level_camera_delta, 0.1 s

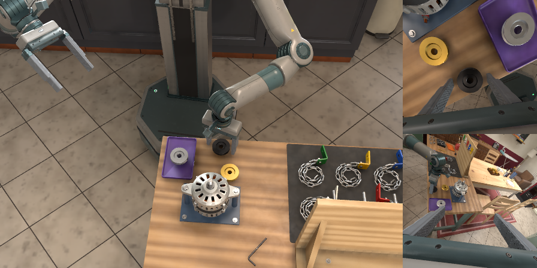R -398 953 815, 61 56 -55, -44 -34 -83, 128. L 39 1343 805, 0 100 0, -90 0 44, 87. Camera 2215, -2 84 54, 100 3 0

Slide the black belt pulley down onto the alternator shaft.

R500500500 L499500500499500500460
